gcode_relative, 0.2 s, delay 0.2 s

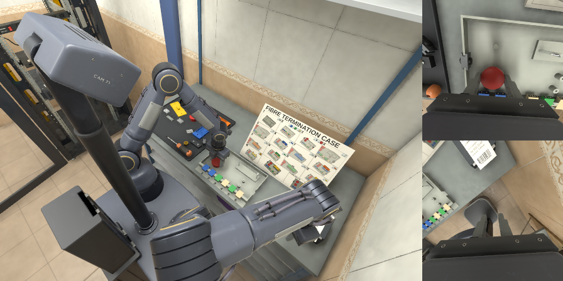R 241 -400 250, 0 0 -100, -50 -86 0, 26. L 399 23 33, -1 0 -100, 3 -100 0, 52. Base. Camera -74 -364 902, 48 44 -76, 69 -72 2

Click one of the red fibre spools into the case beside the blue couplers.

T2 G91 G1 X0.0 Y0.0 Z0.0 A0.0 B0.0 C0.0 S67.2
